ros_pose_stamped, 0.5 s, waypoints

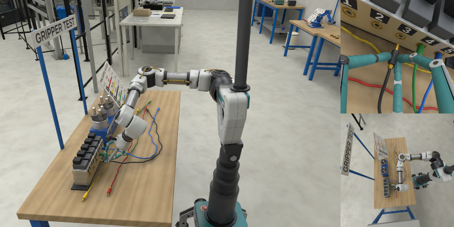R 635 9 60, 57 -21 -80, -27 -96 6, 5, tips 0 -19 197, 4 2 200, -2 3 199. Base. Camera 386 1064 917, -6 -87 -49, -100 6 1
pose: {position: {x: 0.6346, y: 0.0086, z: 0.0596}, orientation: {x: 0.940, y: -0.118, z: 0.311, w: 0.071}}
gripper: {position: 0.0050}
thumb: {thumb_x: 0.0000, thumb_y: -0.0187, thumb_z: 0.1971}
index: {index_x: 0.0040, index_y: 0.0018, index_z: 0.1998}
middle: {middle_x: -0.0025, middle_y: 0.0027, middle_z: 0.1992}
base: {forward: 0.0000, left: 0.0000, turn_left: 0.000}

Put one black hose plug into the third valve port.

pose: {position: {x: 0.6517, y: 0.0050, z: 0.0602}, orientation: {x: 0.941, y: -0.110, z: 0.312, w: 0.068}}
gripper: {position: 0.0486}
thumb: {thumb_x: 0.0000, thumb_y: 0.0087, thumb_z: 0.1869}
index: {index_x: -0.0362, index_y: -0.0212, index_z: 0.1737}
middle: {middle_x: 0.0357, middle_y: -0.0204, middle_z: 0.1741}
